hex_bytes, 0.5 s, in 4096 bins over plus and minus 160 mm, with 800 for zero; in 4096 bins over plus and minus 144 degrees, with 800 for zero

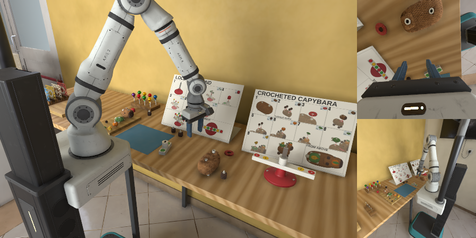R 69 499 933, 0 99 13, -77 8 -63, 51. Base. Camera 631, 0 43 91, 100 1 0

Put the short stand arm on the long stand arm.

3FEA139077BB83D6F8895800800800
